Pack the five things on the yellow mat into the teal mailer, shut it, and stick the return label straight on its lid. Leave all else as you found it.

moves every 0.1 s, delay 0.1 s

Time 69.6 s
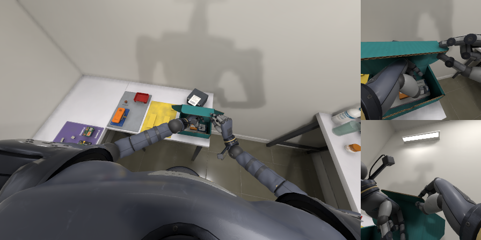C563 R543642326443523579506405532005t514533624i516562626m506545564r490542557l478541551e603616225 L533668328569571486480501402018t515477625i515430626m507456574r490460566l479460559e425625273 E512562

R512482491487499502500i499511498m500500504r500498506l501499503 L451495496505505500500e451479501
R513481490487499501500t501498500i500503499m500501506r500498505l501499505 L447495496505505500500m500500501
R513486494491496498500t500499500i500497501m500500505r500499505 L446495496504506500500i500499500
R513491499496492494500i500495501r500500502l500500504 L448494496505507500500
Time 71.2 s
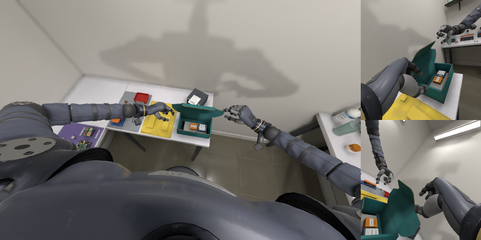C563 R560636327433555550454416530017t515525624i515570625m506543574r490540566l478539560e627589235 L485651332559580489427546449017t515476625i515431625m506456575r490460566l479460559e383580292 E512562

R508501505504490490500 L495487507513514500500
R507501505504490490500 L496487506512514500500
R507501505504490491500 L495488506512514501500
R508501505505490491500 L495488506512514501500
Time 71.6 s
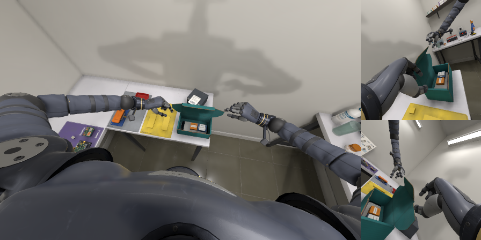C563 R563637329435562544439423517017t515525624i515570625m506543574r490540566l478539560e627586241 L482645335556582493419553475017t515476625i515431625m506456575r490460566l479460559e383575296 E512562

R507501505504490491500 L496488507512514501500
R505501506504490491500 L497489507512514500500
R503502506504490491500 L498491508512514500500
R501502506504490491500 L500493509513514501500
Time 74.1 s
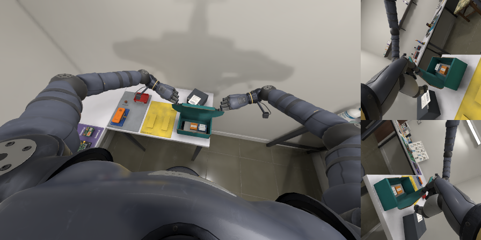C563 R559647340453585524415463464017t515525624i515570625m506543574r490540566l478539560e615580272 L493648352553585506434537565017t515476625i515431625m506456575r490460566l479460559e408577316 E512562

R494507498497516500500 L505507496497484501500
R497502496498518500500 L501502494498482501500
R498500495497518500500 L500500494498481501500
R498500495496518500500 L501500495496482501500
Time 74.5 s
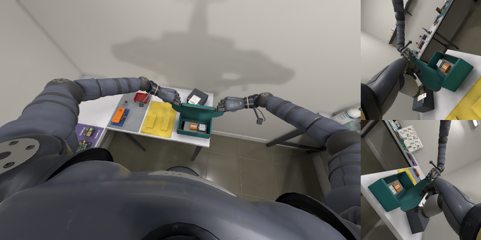C563 R558651341459586530409462486017t514524624i515570625m506543574r490540566l478539560e617582268 L495651352549586514420538546017t515476625i515431625m506456575r490460566l479460559e405579314 E512562

R498500496496518501500t501500500 L501500496495482500500t501500500
R497500496495518503500 L501500495495482500500
R497500495495517504500 L501500494494483499500
R497501495496516506500 L501501493494484496500i499500500
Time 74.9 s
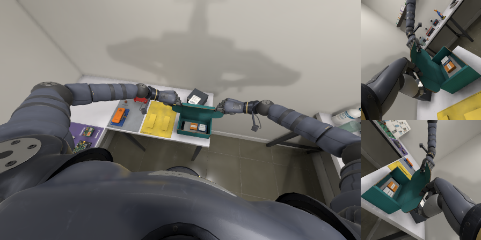C563 R557651338465588533410459514018t513524624i515569625m506543574r490540566l478539560e623581259 L495651350543588520410540519017t514476625i516431625m506456575r490460566l479460559e398578309 E512562

R497503495497515509500t503501500 L502503494494484492500t502499500
R496504495498515511500 L502504494495484490500t503499500
R496504495499515511500t504501501 L502504494496485490500
R496504495500515511500t502503500i500497500 L502504494496485490500
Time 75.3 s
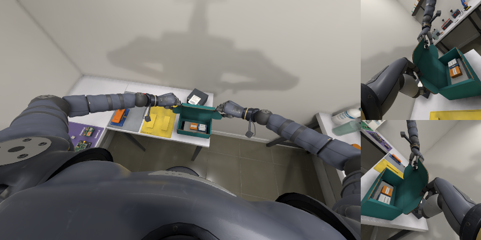C563 R555651337462584538422449535018t513524624i515569625m506543574r490540566l478539560e624585251 L496652347548585523414551494017t513476624i515431625m506456575r490460566l479460559e393584302 E512562

R496505495501515511500t502507499i501493499m500500497r500500497l501501498 L503504494497485490500t504499500
R495504496503516509500i501494499 L504504494500484491500
R493504496504516506500t502504499i500496499m500500497r500500497l501500497 L505504493502484492500
R492503495505512503500t502502500i499499500m500500497r500500497l500500498 L505504493504488495500
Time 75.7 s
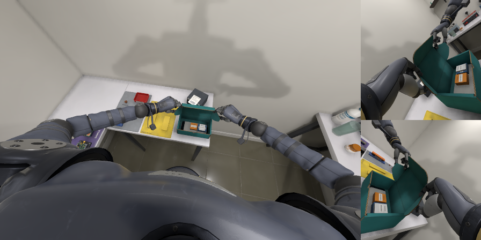C563 R553652335461578549440438550013t513527624i516567625m506543571r490540564l479540558e622595239 L497652345553578532425561474017t515476624i515430626m506456575r490460566l479460559e392598287 E512562

R491503495506505500500t502500500i499500500m500500498r500501498 L506503493505493497500
R488502497507496498500m500501500r500501500 L510502493507503500500t503499500
R485501498507488496500t502499500i500501500m500500502l500500501 L512502493509511502500
R487501500506487495500t503498501i500503501m500500505r500499504l500499503 L512501496508513503500
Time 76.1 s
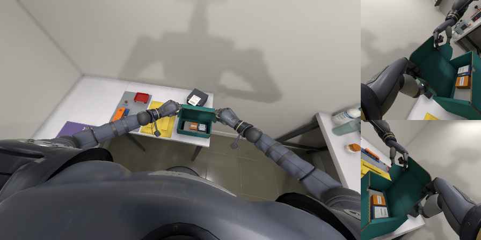C563 R549653333463574556440434546015t513526624i515567625m507544569r490541562l479540556e617603232 L500653342554574540428565477017t516476624i515431625m506457574r490460566l479460559e395608276 E512562

R490501500505489496500m500499504 L511501497506511502500
R493501499503493498500m500500502r500500502l500500502 L507500498503507501500
R496500500501497499500t503500500m500501501r500500501 L504500498501504501500t501500500
Ri500500499 L502500498501502500500
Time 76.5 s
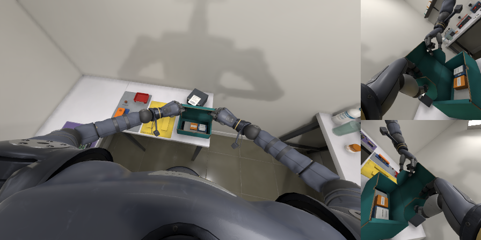C563 R546653333459572555431436533018t514523625i515569626m507543573r490540565l478539559e617601237 L504653340557573538424564491017t516475624i515431625m506456575r490460566l479460559e395605281 E512562

Rt503501500
Rr499501501 Lt500499500r499499501
Rt503502500
Rt502501500i500497500 Lt500499500i500505500
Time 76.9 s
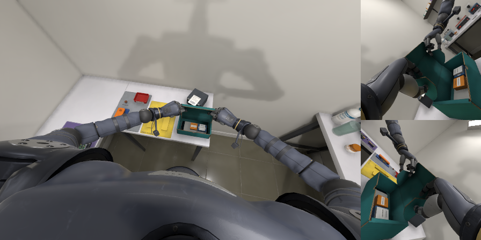C563 R546653333459572555431435533019t514523625i515569625m507544574r490540565l478539559e617601237 L504654340557572538424564493017t516476624i515431625m506456575r490461565l479460559e395605282 E512562

Rt501501500r500500501 Lt499500500r500499501
Ri499497501 Li501506500
Rt500501500i499497501 Li501506500
Ri500495500 Lt501500500i501506500
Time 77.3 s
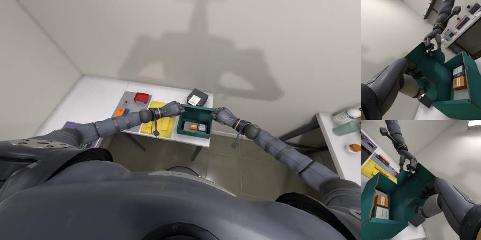C563 R546653333459572555431435533017t514523625i515567626m507544574r490540566l478539559e617601237 L504654340557572538424564493014t514476624i515436626m506456575r490460566l479460559e396605282 E512562

Rt501501500i501493500 Lt501500500i500506500
Ri501493500 Li500506500
Ri501494500 Li501506500
Ri501493500 Li501506500
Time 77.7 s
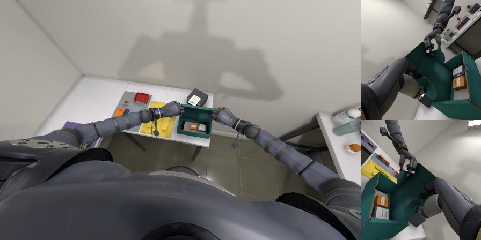C563 R545653333459572555431435533013t514523625i516559626m507544574r490540566l478539559e617601237 L504654340557572538424564493011t514476624i516444626m506456575r490460566l479460559e396605282 E512562

Ri501493500 Lt501496500i500503499m500500499r500499500
Rt501503499i500496499 Lt502491499i501506497m500500498r500499499l500500499
Rt502508498i501495497m500500499r500501499 Lm500500497r500499498l500500498
R498500500t502509498i501496497m500500497r500501498l501500498 Lt501491498i501505498m500500497r500500497l500500497
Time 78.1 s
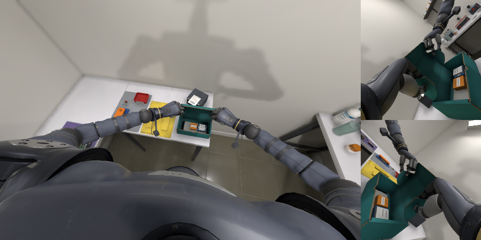C563 R545653333459572555431435533008t514524624i517551625m507544574r490540566l478539559e617601237 L504654340557572538424564493005t514473624i517451624m506456573r490460565l479460559e396605282 E512562

Rt502510499i501495498r500500497 Lm500500497r500500497
Rm500500497r500500497l501500497 Lt501492498i500504499m500500497l500500498
Rt501508499m500500497 Lt502491498i501506498m500500497r500499498l500499498
Rt502509498i501494498m500500497r500501498l500501498 Lt502490498i501507498m500500497r500499498l500499498
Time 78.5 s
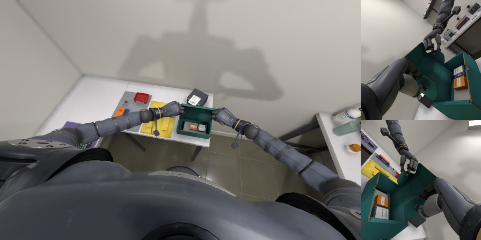C563 R545653333459573555431436533004t514528624i517549625m507544570r490540562l479539557e617601237 L504654340557573538424564493003t514472624i517452624m506456569r490460562l479460556e396605282 E512562

R500500500501500500500t502510498i501493497m500500497r500501498l500501498 Lt502488497i502508497m500500497r500499498l500499498
Rt502511497i501492496r500501498 Lt502486497i502509497r499499498l500500498
Rt502513497i501492496m500500498r500501498l500501498 Lt502485496i501510496m500499498r499499498l500500498
Rt502514497m500500498r500501498 Lt502483495i501511495m500499498r500499498l500499498
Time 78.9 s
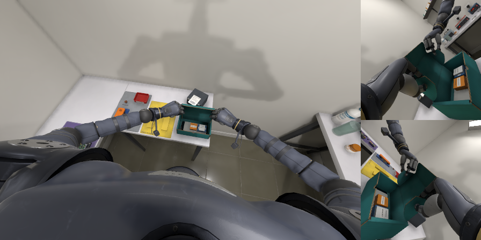C563 R545653333459572556431436533003t514528624i518546623m507544567r490541560l479540554e617602237 L504654340557573538423564493002t514472624i519452624m506456566r490458559l478459553e396605282 E512562

R499499500t502515496i501492497m500501498r499501498l500501498 Li502512495m500499498r500499498
Rt503516495i502491496m500501498r499501498 L501500500501500499500
R498501496505499500500 L500502496505500498500
R497504492510499499500 L500504492509500498500
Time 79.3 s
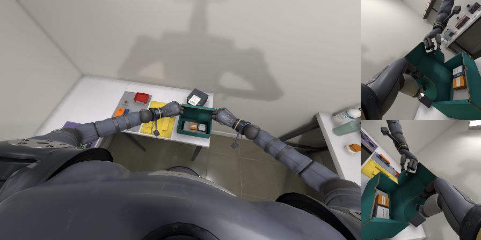C563 R545654332459572556430436532002t514529624i518546623m507545565r490542558l478542552e617601237 L504654340557572539424564493003t514472624i519453624m506455564r490457557l478458552e395605282 E512562

R496507488513500498500m500500498r500501498l500500499 L499507488513500497500
R496508487515500498500 L499509487516501496500t504483496m500500499r500500499l500500499
R497510487516500498500 L498511487516501496500
R497511488517500498500 L498512488516500496500
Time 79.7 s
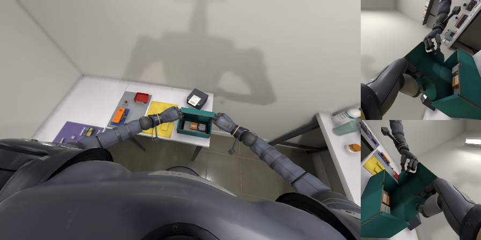C563 R544656329462561569428434519001t514529624i520546623m507545563r490543556l478542551e612608229 L503656336560561552426567506003t514472624i519454624m506455563r490457557l478458551e398613271 E512562

R497512489517500498500 L498513489517500496500
R498513490517499498500 L498514490517500497500
R499514490517499498500 L497515491516500497500t505483495
R501514491516500498500t504515496 L497515491516500496500
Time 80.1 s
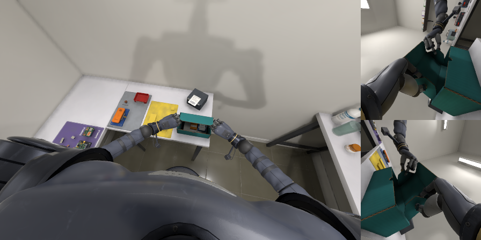C563 R544661324464544582425434502001t514529624i520546623m507545563r490543556l478542551e603616221 L502661332562544565429567522002t514472624i519454624m506455563r490457556l478458551e405620258 E512562

R501513492514500498500 L497513493514501497500
R501511494511500498500 L497511494511501498500
R500506497506500499500 L498507497507500498500t506483495
hold
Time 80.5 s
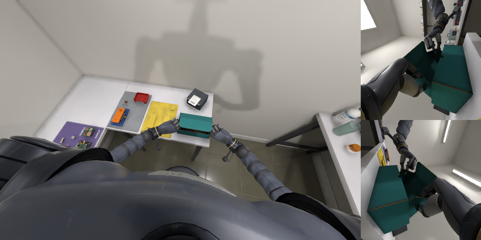C563 R545665322466529589423437491001t514530624i520546623m507545563r490543556l478542551e596620219 L501665330563529572431564534002t514471624i519454624m506455563r490457556l478458551e411624253 E512562

R499501499501499501500 L500501499
Rt505512497i499494498 L500501499500501500500
Rt505514497i499493497 Lt507484496i500511495
Rt504511498i500493497 Lt507486496i500509495
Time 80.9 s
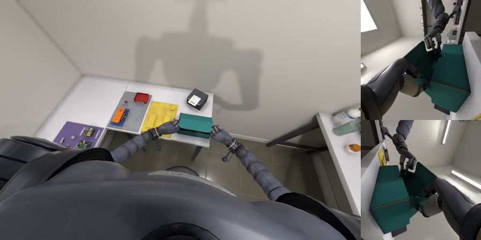C563 R545665321465528589423437490002t514529624i518547624m507545563r490543556l478542551e595621220 L500666330563528572431563535001t514471624i519454624m506455563r490457556l478458551e412624252 E512562

Rt502504499i501496498 L501500499t507488497i499507497
Rt501500500i502500500 Lt506490497i499504498
Rt501498500i501502500 Lt505491498i499502499
R500500500t501497500i501503500 Lt505492498i500503499
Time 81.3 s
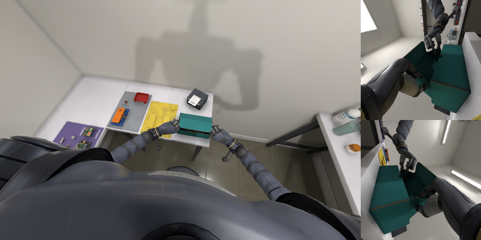C563 R544665321465528589423437490003t513528624i519547624m507545563r490543556l478542551e595621220 L500666329563528572431563535002t514472624i517453624m506455563r490457556l478458551e412624252 E512562

Rt501496500i501504500 Lt505493499i500502500m500500501l501500501
Rt502496500i499513502m500499505r500498504l501498502 Lr500500501
Ri498514502m500499506r500499503l500499503 Lt505494499m500501502l501501502
Rt503498500i497512501m500500506r500498507l501498506 Lr500500502
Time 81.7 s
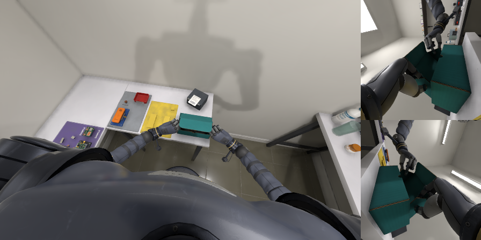C563 R545665321465528589423437489012t514523624i519556625m507544565r490542558l478541552e595621220 L501665329563528572431564535005t514473625i517451625m506455564r490457557l478458551e412624253 E512562

Rt501500500i497506500m500500506r500500504 Lt505493499i501503499m500500502r500501501
Rm500500505r500500504l500500503 Lr500501501l500500501
Ri498501500m500499504r500500502l500500502 Lm500500501
Rt500501500m499500502r500500502 Li500503499r500500501
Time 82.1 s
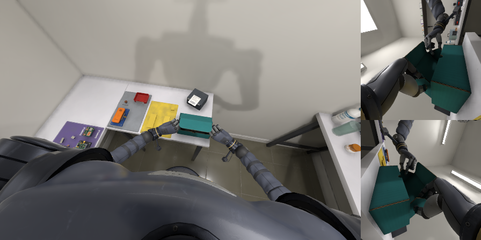C563 R545665321465528589423437489017t515522624i516565625m507544572r490541563l478540558e595621220 L501665329563528572431564535005t513473625i518451625m506455566r490458558l478459553e412624252 E512562

hold
Rt500502500r500499501l501500501
Rt500502501r500499501
hold
Rr500500501
R500500499
R502500493 Lt504494499m500500501l501501501
R504499485t500501499
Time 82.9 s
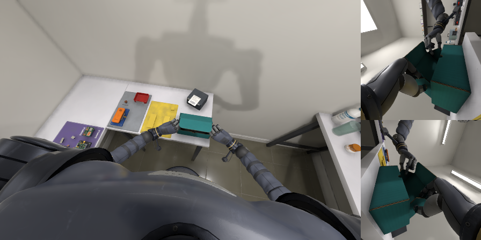C563 R545665321465528589423437489016t515523625i515565625m506544574r490540566l479539559e595621220 L501666329563528572431563535004t514473625i517451625m506456566r490458559l478459553e412624253 E512562

R508498481t500501499
R511495481499500500500t500502499
R516489484497502501500t500504500e518486482
R520483488494504502500t500503500e522482481
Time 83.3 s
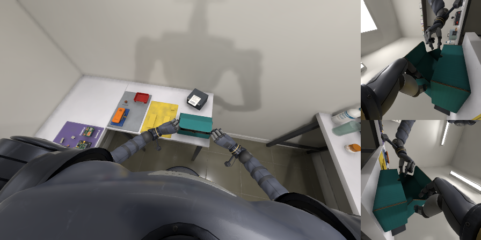C563 R548664314465529589423437490014t515525624i515565625m506544574r490540566l479539559e598618213 L501666329563528572431563535004t513473625i517451625m506456567r490458560l479460554e412624253 E512562

R514483493489505503500e518482481
R506485496485507504500
R501486497484508504500
R500486498484508504500
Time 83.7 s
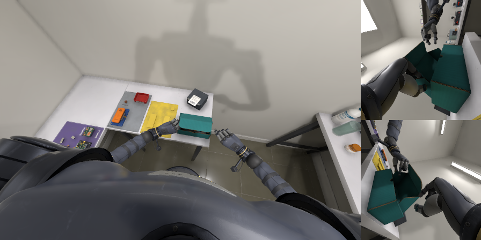C563 R553658310470541586426433506012t515528624i515565625m506544574r490540566l479539559e606611205 L500666329563528572431563535004t513473625i517451625m506456567r490458560l479460554e412624253 E512562

R500487498483508505500
R501487498483509505500
R501487498484509504500
R501487499484508504500
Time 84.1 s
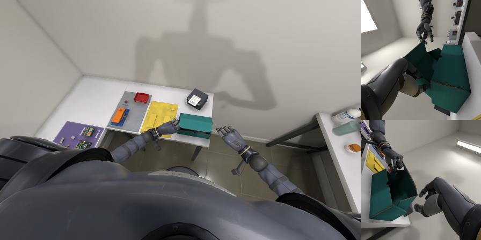C563 R554652309477560576433433533012t515528624i515565625m506544574r490540566l479539559e611605200 L501666329563528572431564535004t513473625i517451625m506456567r490458560l479460554e412624253 E512562

R500488499484508505500
R500488499484508505500
R500488499484508504500
R499488501484508504500
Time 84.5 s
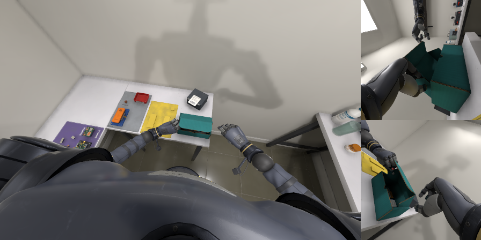C563 R554648307481576562443440556012t515528624i515565625m506544574r490540566l479539559e615600200 L501666329563528572431564535004t513473625i517451625m506456567r490458560l479460554e412624253 E512562

R496489502483508504500
R493491505483508505500
R490493508484509505500
R486494510484509504500
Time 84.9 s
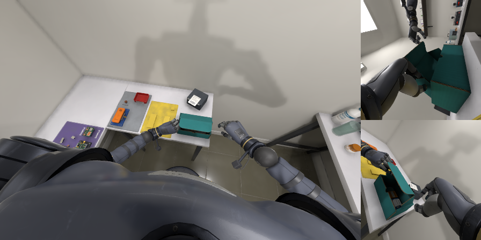C563 R553643308482588543455453576012t515528624i515565625m506544574r490540566l479539559e618598205 L501666329563528572431563535004t513473625i517451625m506456567r490458560l479460554e412624253 E512562

R483495511483508504500
R481496513483508504500
R480497514484508504500
R479498514484508504500
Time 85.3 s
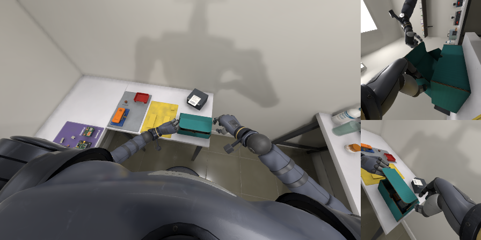C563 R545641312480595523469472591012t515528624i515565625m506544574r490540566l479539559e613607216 L501666329563528572431563535004t513473625i517451625m506456567r490458560l479460554e412624253 E512562

R479498514483508504500
R478499513483508505500
R477502512485508504500
R476506510486507503500
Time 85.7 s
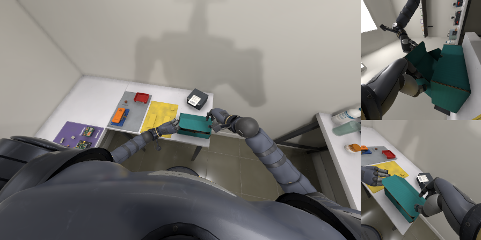C563 R536641317474597501482494598012t515528624i515565625m506544574r490540566l479539559e602616232 L501666329563528572431563535004t513473625i517451625m506456567r490458560l479460554e412624252 E512562

R477509508488505503500
R479510506491504503500
R482509504493504502500
R486508503494503501500
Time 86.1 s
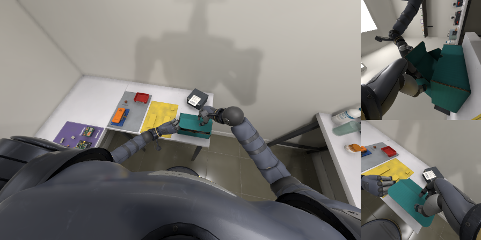C563 R525644320469594486490511599012t515528624i515565625m506544574r490540566l479539559e591621242 L501666329563528572431564535004t513473625i517451625m506456567r490458560l479460554e412624252 E512562

R492505502497502501500
R496502501499501501500
hold
hold
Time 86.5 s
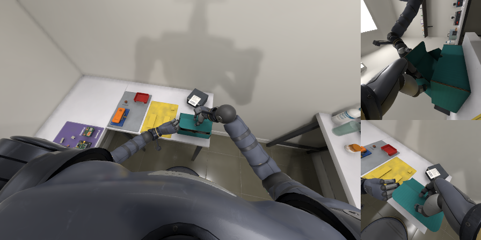C563 R521646321467593482493517598012t515528624i515565625m506544574r490540566l479539559e586622245 L501666329563528572431564535004t513473625i517451625m506456567r490458560l479460554e412624252 E512562

hold
R501504503497500499500t500493500i500507500 Lt502497499i500502499
R501508505495500499500 Lt500501500i500501500
R501505504496500500500 Lt500501500i500499500
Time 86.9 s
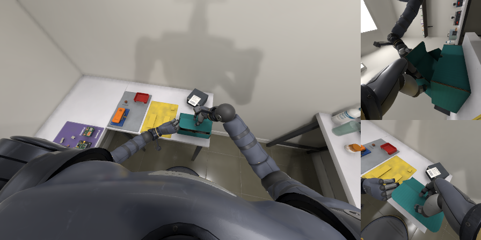C563 R521648322467592479493520598016t515525624i515568625m506544574r490540566l479539559e586622246 L501666329563528572431563535005t513474625i517451625m506456567r490458560l479460554e412624253 E512562

Rt500498500 Lt501502500i500496501
Ri499504501 Lt501503500i499494501
Lt502506500i498484502m500500502r500501502l500500501
R500501501i499504501 Lt503505500i497479500m500501504r500502503l500500502
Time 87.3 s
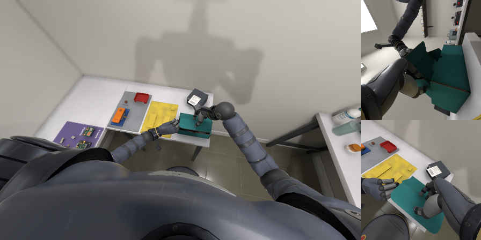C563 R521648322467592477493522597021t515521624i516570625m506544574r490540566l479539559e585622248 L501666329563528572431564535009t512477625i517450625m506456567r490458560l479460554e412624253 E512562

Ri499505501 Lt503502500i498483500m500501505r500501505
Lt501497500i499493498m500500504l500500502
Ri499507501 Lt500494500i500500499r500500502
L499500500t500493500m500500502r500500502l500500502
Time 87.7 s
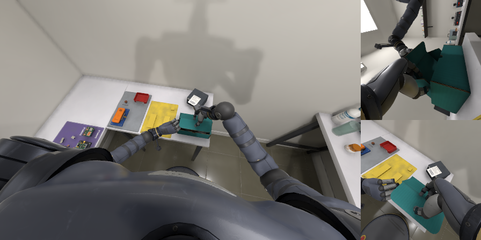C563 R521648322467592477493522597021t515521624i515569625m506544574r490540566l479539559e585622248 L501666329563528572432564536019t515479625i515433626m507456573r490460564l478460557e412624253 E512562

Ri498508500 L495500494t500493500
L491499488t500494499
L488498485t501495499l500500501
L485496487t500498500
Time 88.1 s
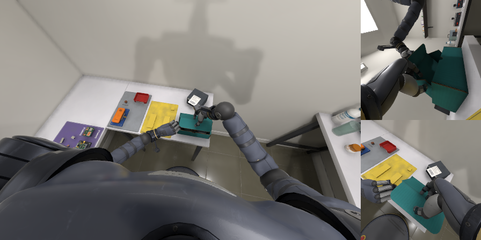C563 R521648322467592477493522597024t515521624i514577625m506544574r490540566l479539559e585622247 L498665326564528572432564535011t515472624i515434625m507457574r490460566l478460558e410623250 E512562

Rt500504500i501496500 L480489495498501501500
Rt501508499i502491499m500500498r500500498l500500498 L476483506496502504500t500501500l501501501
Rm500500497r500500497 L483481519492503507500
Rt500505499i501492499m501500497r500500497l500500497 L494482528489504510500
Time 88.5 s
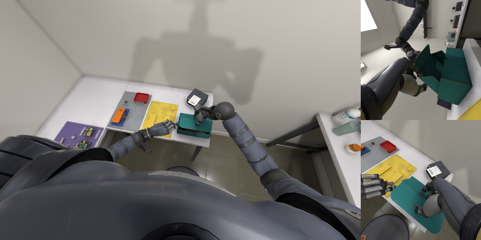C563 R521648322467592477493522597017t516526624i515573625m506544573r490540565l479539559e585622248 L489660326564534569429562534011t515471624i515434625m507457574r490460566l479461559e401618249 E512562

Rt499494501i499501501m500500502r500500502l500500502 L500483532487505511500
Rm500500502r500500502l500500502 L501485532487505511500
Ri499503501m500500502r500500502 L503486531487505512500
Rt500496500m500500502r500500501 L507489529487505512500
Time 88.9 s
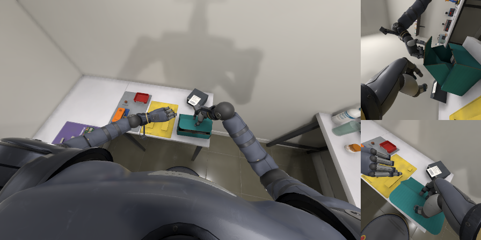C563 R521648322467592477493522597020t515523624i515572626m506543573r490540565l478539559e585622247 L489654339560557556422556528011t515472624i515434625m507457574r490460566l479461560e391608267 E512562

Rt500498500 L514494526486505511500
Rm500500501 L521500523486505511500
Rt500501500i500499499 L530505519487505512500
Rt500501500 L537510516487505512500
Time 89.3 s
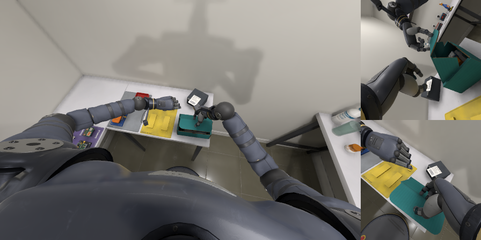C563 R521648322467592477493522597023t515521624i515573626m506543574r490540566l478539559e585622247 L496654349552576538415546524011t515472624i515434625m507457574r490460566l479461560e393596291 E512562

L541513514486505512500
L542516511487505512500
L541520503489504510500
L538523495491503508500
